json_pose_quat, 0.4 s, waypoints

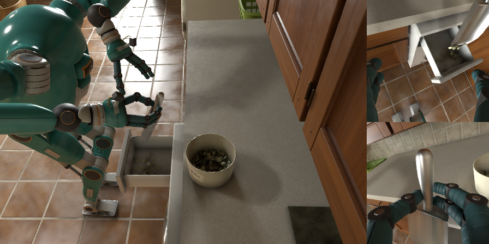R 470 -339 124, 86 44 -27, 37 -89 -27, 10, tips 0 -13 145, 12 13 145, -12 13 146. L 387 -168 87, 43 -41 -81, -45 -87 20, 126, tips 0 75 145, 12 -74 147, -12 -74 147. Camera 594 -953 677, -5 71 -70, 100 3 -5
{"right": {"position": [0.470, -0.339, 0.124], "rotation": [0.222, -0.794, -0.076, -0.560], "gripper": 0.010, "thumb": [0.000, -0.013, 0.145], "index": [0.012, 0.013, 0.145], "middle": [-0.012, 0.013, 0.146]}, "left": {"position": [0.387, -0.168, 0.087], "rotation": [0.165, 0.930, -0.194, 0.264], "gripper": 0.126, "thumb": [0.000, 0.075, 0.145], "index": [0.012, -0.074, 0.147], "middle": [-0.012, -0.074, 0.147]}}

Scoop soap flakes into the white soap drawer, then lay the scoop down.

{"right": {"position": [0.505, -0.389, 0.172], "rotation": [0.115, -0.824, 0.142, -0.536], "gripper": 0.000, "thumb": [0.000, 0.016, 0.128], "index": [0.012, -0.012, 0.133], "middle": [-0.012, -0.012, 0.133]}}
